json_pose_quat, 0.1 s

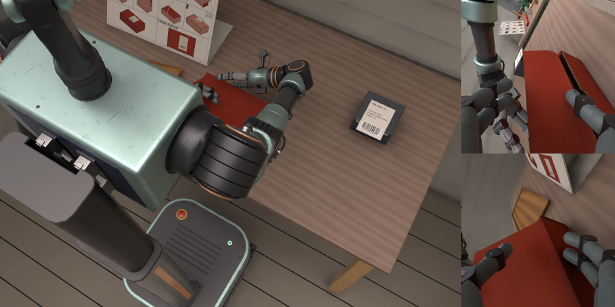R 473 44 884, -23 88 -41, 55 -23 -80, 64, tips 0 -41 146, 12 40 146, -12 40 146. L 335 21 937, 35 -86 -36, -46 18 -87, 67, tips 0 44 145, 12 -40 147, -12 -40 147. Base. Camera -146 -413 2030, 32 26 -91, 52 -85 -6
{"right": {"position": [0.473, 0.044, 0.884], "rotation": [0.541, -0.781, -0.306, -0.065], "gripper": 0.064, "thumb": [0.000, -0.041, 0.146], "index": [0.012, 0.040, 0.146], "middle": [-0.012, 0.040, 0.146]}, "left": {"position": [0.335, 0.021, 0.937], "rotation": [0.006, -0.303, 0.767, -0.566], "gripper": 0.067, "thumb": [0.000, 0.044, 0.145], "index": [0.012, -0.040, 0.147], "middle": [-0.012, -0.040, 0.147]}, "base": [0.000, 0.000, 0.000]}

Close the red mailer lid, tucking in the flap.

{"right": {"rotation": [0.541, -0.781, -0.305, -0.064], "gripper": 0.063, "index": [0.012, 0.041, 0.147], "middle": [-0.012, 0.037, 0.146]}, "left": {"position": [0.342, 0.021, 0.933], "rotation": [-0.033, -0.369, 0.761, -0.533], "index": [0.012, -0.041, 0.147], "middle": [-0.012, -0.041, 0.147]}}
